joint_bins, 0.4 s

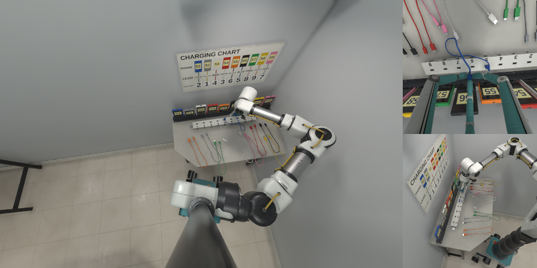R joints 93 41 -103 111 80 -73 -3, 595 -128 130, 16 5 -99, 25 96 8, 11, tips 0 -13 199, 9 6 200, -10 6 199. Torso joints 437. Base. Camera 37 3 1086, 35 8 -93, 20 -98 0

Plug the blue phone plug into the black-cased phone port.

133 117 134 100 141 126 101 0 128 128 128 128 129 127 128 128 128 131 128 128 128
